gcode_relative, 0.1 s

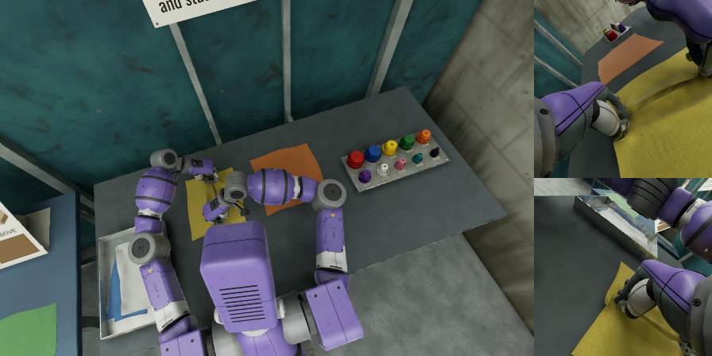R 493 53 15, 0 0 -100, 0 100 0, 0, tips 14 39 123, 22 46 124, 4 44 122, -10 40 61. L 669 52 13, 0 0 -100, 0 100 0, 0, tips 19 -45 121, 23 -59 124, 3 -47 123, -10 -43 56. Base. Camera 91 -78 989, 46 -8 -88, -30 -95 -8

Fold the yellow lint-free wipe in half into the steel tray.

T1 G91 G1 X-0.1 Y-0.1 Z0.3 A0.0 B0.0 C0.0 S0.5
T1 M100 (index) 0.1 -1.0 -0.3
T2 G91 G1 X0.0 Y0.0 Z0.5
